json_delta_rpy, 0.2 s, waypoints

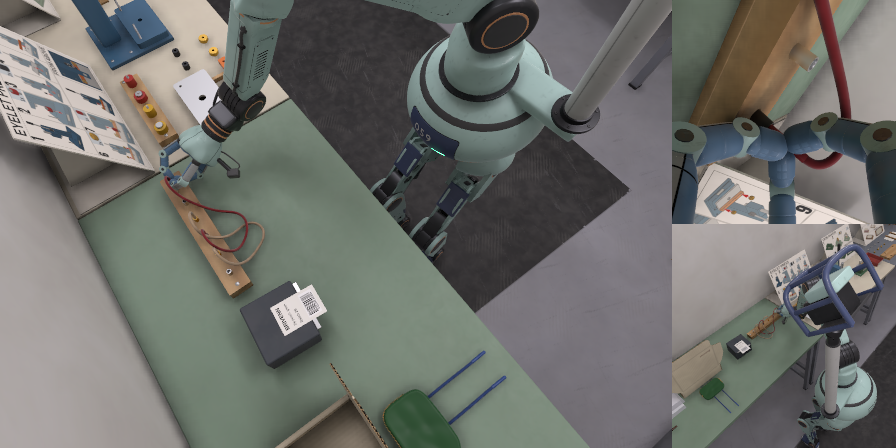R 601 -282 54, 87 -7 -49, 49 -2 87, 0, tips 0 -7 129, 9 4 133, -8 3 133. Base. Camera 602 326 856, -24 -33 -91, -76 65 -4

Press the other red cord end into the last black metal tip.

{"arm": {"position": {"x": 0.0, "y": 0.2, "z": -0.8}, "grip": 0.05, "thumb": {"thumb_x": 0.0, "thumb_y": 11.0, "thumb_z": -8.2}, "index": {"index_x": -21.0, "index_y": -10.9, "index_z": -20.3}, "middle": {"middle_x": 21.9, "middle_y": -11.0, "middle_z": -20.3}}, "base": {"forward": -0.2, "left": -0.1, "turn_left": 0.0}}
